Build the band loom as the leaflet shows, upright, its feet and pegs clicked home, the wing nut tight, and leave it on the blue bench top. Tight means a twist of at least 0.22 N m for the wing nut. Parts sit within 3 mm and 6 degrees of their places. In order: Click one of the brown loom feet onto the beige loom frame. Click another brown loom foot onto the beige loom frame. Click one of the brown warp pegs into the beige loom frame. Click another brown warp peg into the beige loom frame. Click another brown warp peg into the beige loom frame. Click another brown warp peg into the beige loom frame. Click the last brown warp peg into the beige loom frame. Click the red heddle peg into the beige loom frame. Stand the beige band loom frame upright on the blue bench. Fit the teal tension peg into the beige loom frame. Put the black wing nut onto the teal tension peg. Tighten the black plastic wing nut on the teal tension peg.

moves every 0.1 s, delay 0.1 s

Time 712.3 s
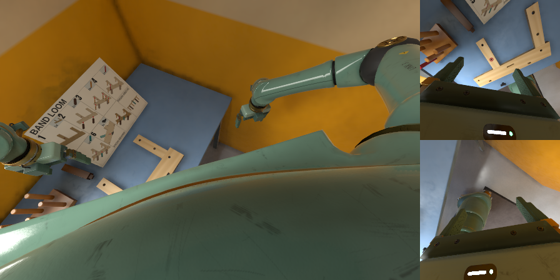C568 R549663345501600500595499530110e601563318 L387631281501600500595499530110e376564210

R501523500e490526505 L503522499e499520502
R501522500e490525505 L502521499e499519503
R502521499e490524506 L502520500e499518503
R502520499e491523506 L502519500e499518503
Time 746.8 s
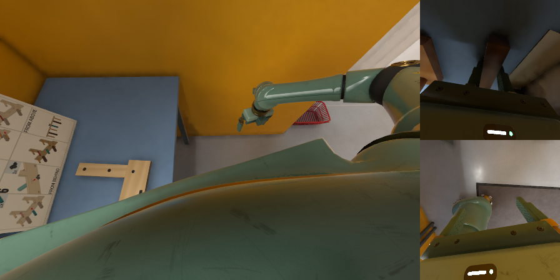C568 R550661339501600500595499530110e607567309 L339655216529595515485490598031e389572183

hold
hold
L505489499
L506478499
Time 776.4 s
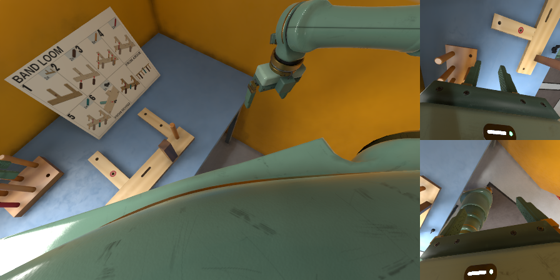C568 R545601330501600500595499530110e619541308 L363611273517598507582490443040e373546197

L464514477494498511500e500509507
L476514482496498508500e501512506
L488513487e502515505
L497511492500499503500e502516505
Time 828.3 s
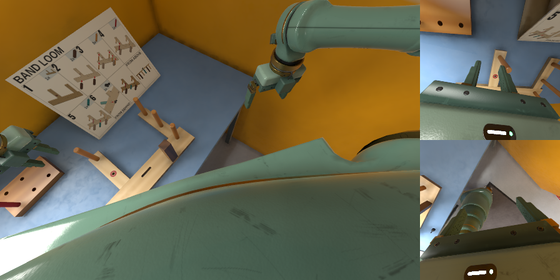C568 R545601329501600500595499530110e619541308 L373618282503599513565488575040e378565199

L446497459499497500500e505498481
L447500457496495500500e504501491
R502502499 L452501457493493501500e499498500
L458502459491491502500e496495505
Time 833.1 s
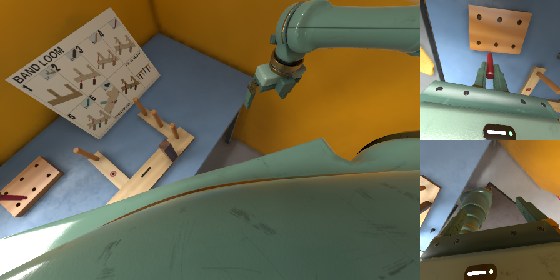C568 R544601329502600500595498530110e619541308 L354623259496600504568499573015e383565187

L562498523501521501500e495503516
L562498523500522501500e492501522
L562498522499522500500e491503529
L561499522498522499500e494511534
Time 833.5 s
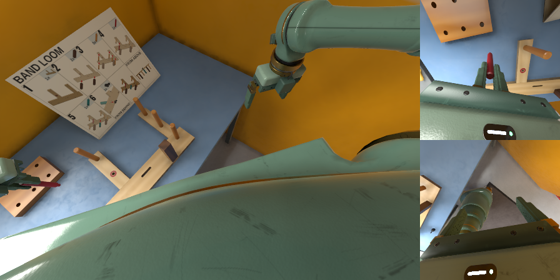C568 R544602329502600500595498530110e619541308 L379622269495600506587501549015e380565194

L559499521497520499500e500521538
L556499520496518499500e505526539
L548500516496515498500e507523535
L537501512497511498500e508518526
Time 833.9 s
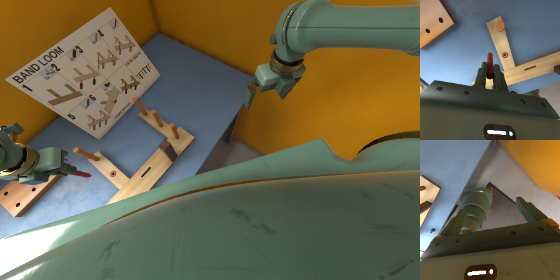C568 R544601329502600501595498530110e619541308 L402621277498600503597502523015e381574210

L525505507498507498500
L515509503498504499500
L508511501
L505512500
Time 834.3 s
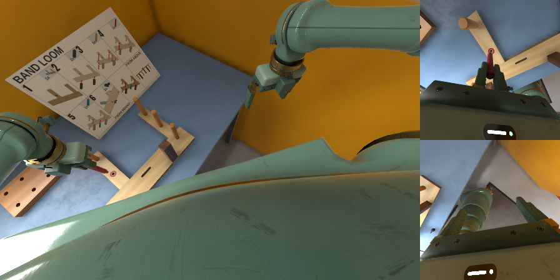C568 R544601329502600500595498530110e619541308 L410623280500600500599500514015e383578214

L503511500
L502508500
L502504500
L502502499
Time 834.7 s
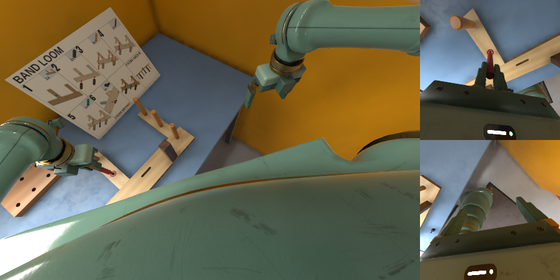C568 R544601329501600500595498530110e619541308 L410628280500600500599500514015e385581214

hold
hold
L503500500
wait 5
L503500500
hold
hold
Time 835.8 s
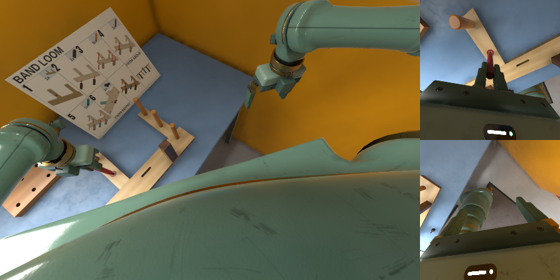C568 R544601329501600500595498530110e619541308 L411628280500600500599500514015e385581214

hold
L503500499501500500500
L504501499
L503503499501500500500
L503504499
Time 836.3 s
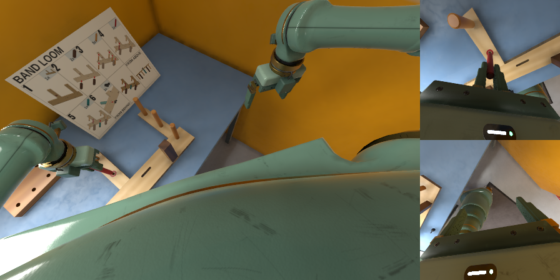C568 R544601329501600500595498530110e619541308 L411629280500600501599500514015e386581213

L502505499
L502505500
hold
L503501500
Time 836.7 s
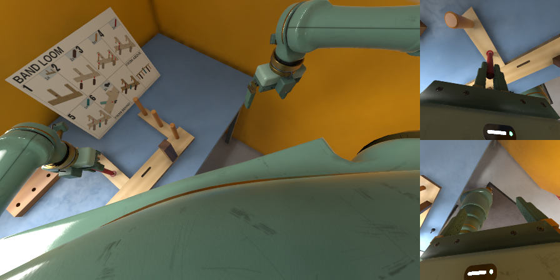C568 R544601329501600500595498530110e619541308 L411631280500600501599500514015e387582212

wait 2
L503501500
L503504500
L503506500e504505495
L503507500
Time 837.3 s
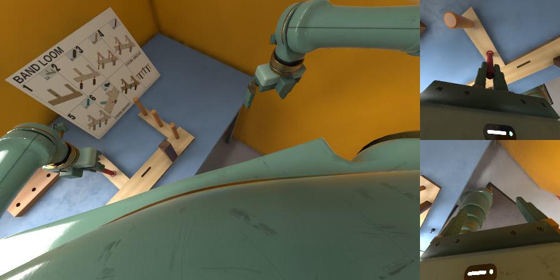C568 R544601329501600500595498530110e619541308 L411632280500600501599500514015e387583212

L502507500
L502507500
L502509500
L502510500
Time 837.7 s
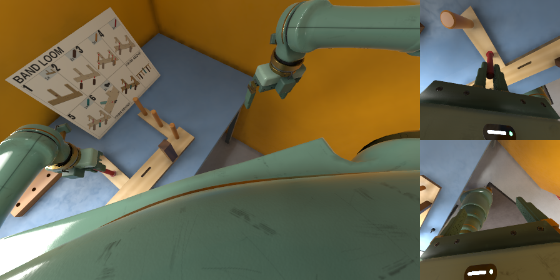C568 R544601329501600501595499530110e618541308 L410633280500600501599500514015e388584211

L502510500
L503511499
R501501500 L502500499
L502499499
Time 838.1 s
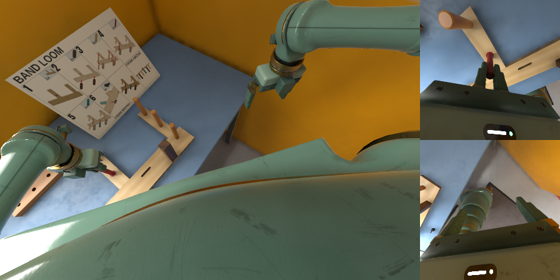C568 R544601329501600501595499530110e618541309 L410634281500600502599500514015e388585211

hold
hold
hold
hold
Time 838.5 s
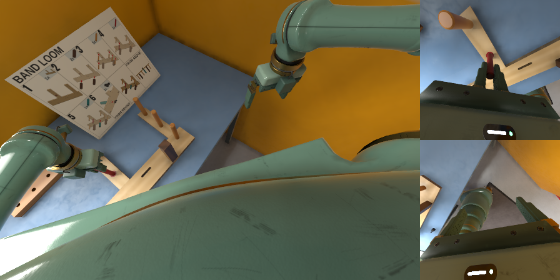C568 R544601329501600501595498530110e619541308 L411634280500600501599500514015e388584211

hold
L503499499
hold
hold
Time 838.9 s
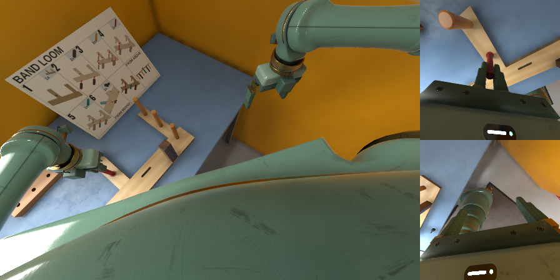C568 R544601329501600500595498530110e619541308 L411634280500600501599500514015e388584211

hold
hold
L503501499499500500523
hold
hold
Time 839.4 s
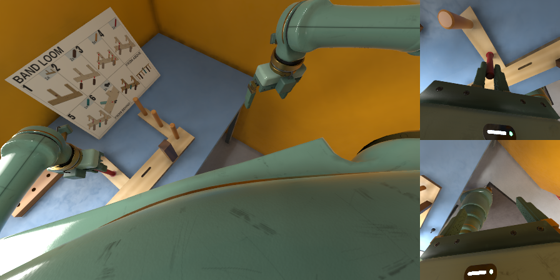C568 R544601329501600500595498530110e619541308 L411634280500600501599500514033e388584211

L502500500500500500500
hold
hold
R493502501 L502490499
R482502503 L502480499500501500500
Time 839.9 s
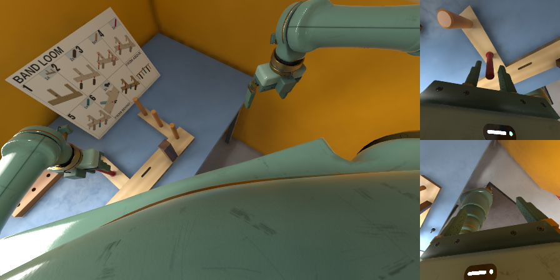C568 R544601329501600500595498530110e617541309 L411634280500600501599500514038e388584211

R467502505 L501472502500505501500
R455502507 L502469504500511501500
R447502508 L502469507499521500500e491487511
R444502509 L502472509499528500500e494491512
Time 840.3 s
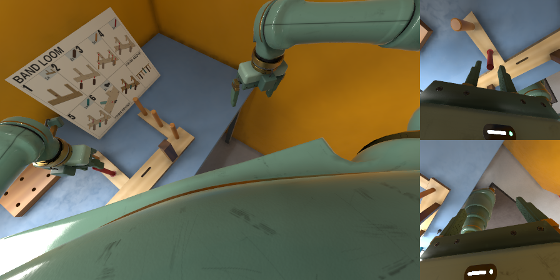C568 R528601332502600500595498530110e601542321 L411622281499600502600501503038e383577216

R444501509 L502474510499531500500e494492513
R447501508 L502474510499531500500e494491513
R455501507 L502476509499529500500e496492511
R465501505501500501500 L503479508499525500500e497494508
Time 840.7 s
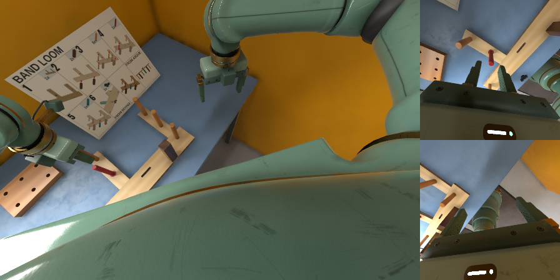C568 R507601335502600500595498530110e584543328 L410612284500600501593500464038e381573221

R478501503 L503484506499519500500e499496506
R488501502 L503487505500515500500
R495501501 L503491503500510500500
L503494502500506500500
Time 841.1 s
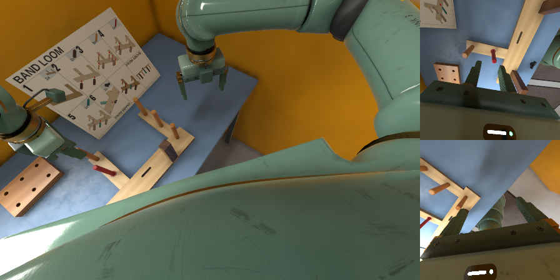C568 R495602337502600500595498530110e572543331 L410605287500600500576500435038e379570226

hold
hold
hold
hold
hold
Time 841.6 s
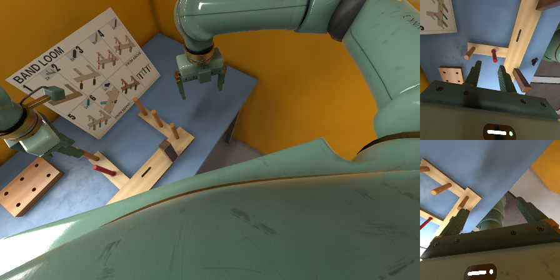C568 R495602337501600501595499530110e572543331 L410604287500600500574500433038e379570227

R503500499
hold
hold
R502501499
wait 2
B500494501
B499484504
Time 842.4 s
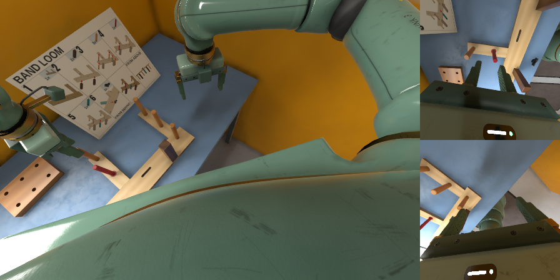C568 R495601337501600501595499530110e573543331 L410604287500600500574500433038e380570227

B498474506
B497464508
B497455510
B497448512
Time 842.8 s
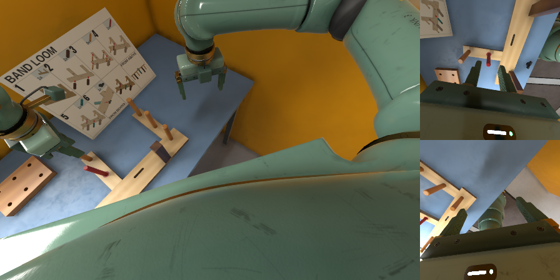C568 R495601337501600501595499530110e574543332 L410604287500600500574500433038e382570227

B496444513
B496442513
B496442513
B497445513
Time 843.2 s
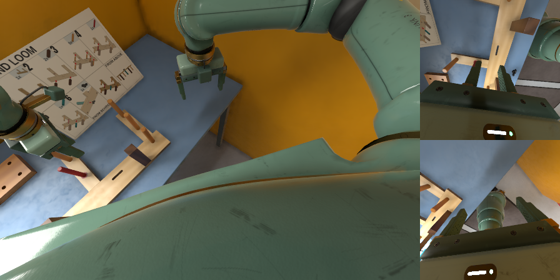C568 R495601337501600501595499530110e574543332 L410604287500600500574500433038e382570227

B497451512
B497458510
B495465508
B493474504
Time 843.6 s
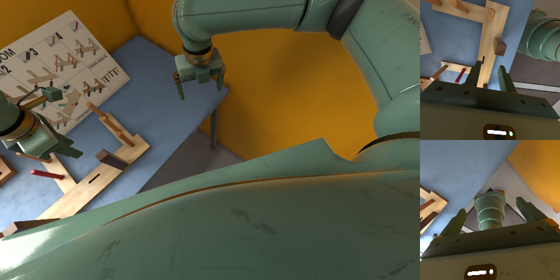C568 R490602334500600500595501530110e560542326 L406602285499600499574501433038e370569219

L479507486501500498500 B497488503
R487504500 L486508499 B503512492
L496505504500500499500 B506513497
L502502501
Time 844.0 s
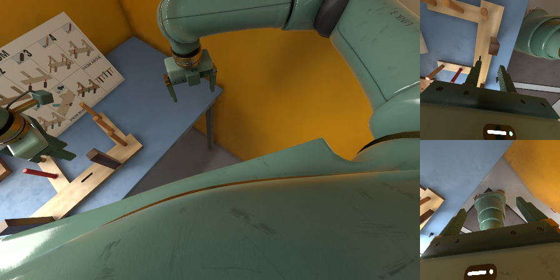C568 R486602334501600501595499530110e555542328 L402603285500600500574500433038e369570219

hold
hold
L501502497
hold
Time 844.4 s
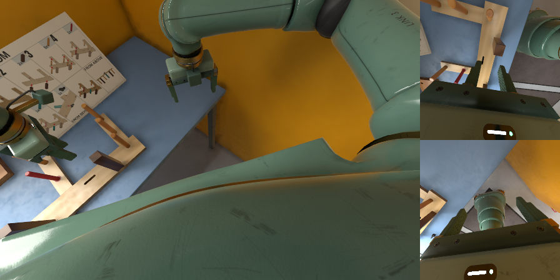C568 R487602334501600501595499530110e556542328 L402603285500600501574501433038e370570219

hold
hold
L497503496
R499500499
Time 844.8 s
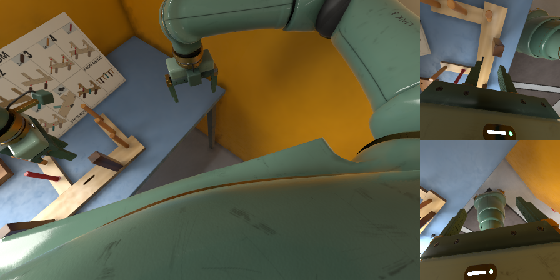C568 R487602334501600501595499530110e555542328 L402603285500600500574501433038e369570218

hold
R499500498
hold
hold
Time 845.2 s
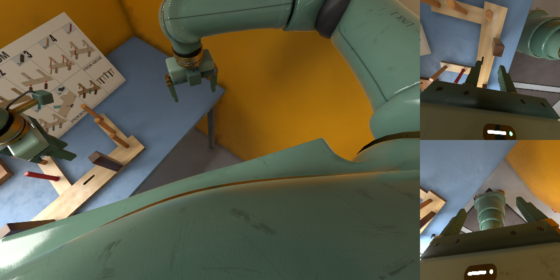C568 R487602334501600501595499530110e555542328 L402603285500600500574501433038e369570218

hold
hold
R493497504
R486492511
R478487518
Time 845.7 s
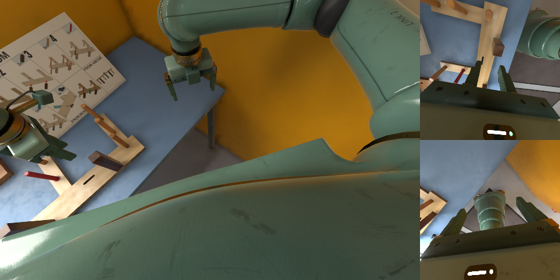C568 R485601335501600501595499530110e554542328 L402603285500600500574501433038e369570218

R473485523
R473484523
R476486520
R482490514
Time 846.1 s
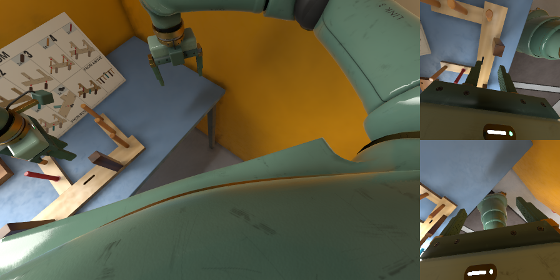C568 R475594345501600500595499530110e544538328 L402603285500600500574501433038e369570218

R489494508
R494497503
hold
R499500499
